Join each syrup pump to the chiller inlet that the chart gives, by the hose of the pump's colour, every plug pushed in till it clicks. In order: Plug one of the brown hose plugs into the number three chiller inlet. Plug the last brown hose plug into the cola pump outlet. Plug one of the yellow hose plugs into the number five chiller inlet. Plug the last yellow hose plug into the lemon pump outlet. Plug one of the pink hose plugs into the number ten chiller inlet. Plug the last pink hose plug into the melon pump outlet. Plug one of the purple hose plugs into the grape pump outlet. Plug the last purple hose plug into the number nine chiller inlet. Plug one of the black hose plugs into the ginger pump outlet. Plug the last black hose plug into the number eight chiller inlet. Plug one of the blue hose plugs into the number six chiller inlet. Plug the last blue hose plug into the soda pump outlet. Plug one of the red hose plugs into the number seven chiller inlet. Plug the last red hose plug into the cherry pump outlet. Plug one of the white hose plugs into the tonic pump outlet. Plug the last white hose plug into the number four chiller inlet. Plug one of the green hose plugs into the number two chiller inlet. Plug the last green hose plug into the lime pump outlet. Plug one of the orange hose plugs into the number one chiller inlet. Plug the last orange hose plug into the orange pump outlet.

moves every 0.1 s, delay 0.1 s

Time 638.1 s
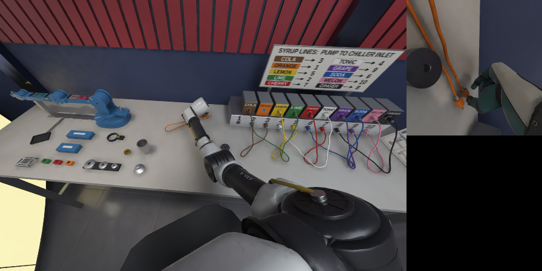C550 R502644420551577538440500580009t515530624i515564625m506544575r490540566l478539559e513610307 E475548

R500504499
R500504499
R500504499
hold
R500499499501500500500
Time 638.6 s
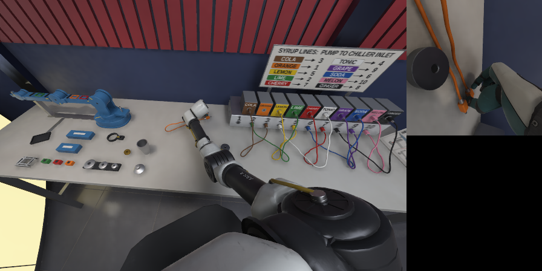C550 R502648420552577538440500580010t514530624i515564625m506544575r490540566l478539560e513610307 E475548

hold
hold
Rt500502500i500500501
Rt500505500i500496500
Ri501495500
Rt501505500i501494500
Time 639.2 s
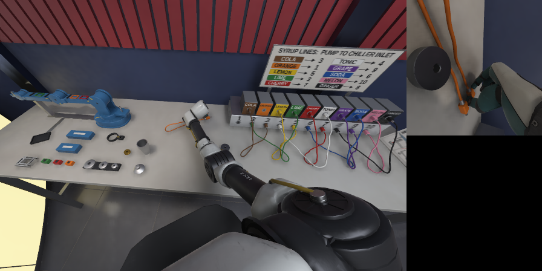C550 R503648420552576539440500580007t515531624i515563626m506544575r490540566l478539560e513610307 E475548

Rt501500500i500499500
Rt501514496i502486495m500500498r500500498l500500499
Rt503526489i505474488m500500497r500500497l501500497
Rt504534484i506468483m500500497r500500497
Rm500500497r500500497l501501497
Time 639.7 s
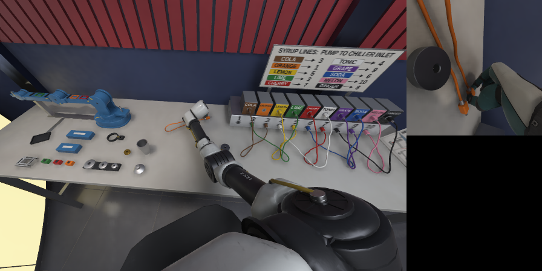C550 R503648420552576539440500580002t515535624i516559625m507544573r490540564l479539558e513610307 E475548

Rt504533484i507468483m500500497r500500497
Rm500500497r500500497l501500498
Rm500500497r500500497l500500498
hold
Rm500500497r500501497l500500498
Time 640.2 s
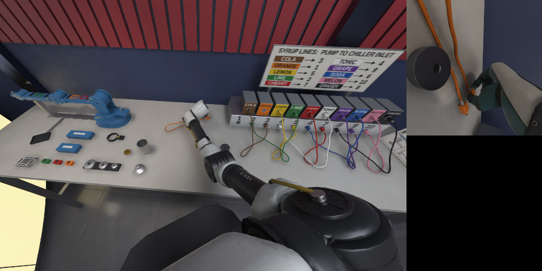C550 R503648420552576539440500580001t515536624i516559625m507544569r490540560l479539555e513610307 E475548

R499495498
R499486498m500500497l500501498
R499474499
R498460501500501502500m500501498r499501499l500501499
R496451503501502504500
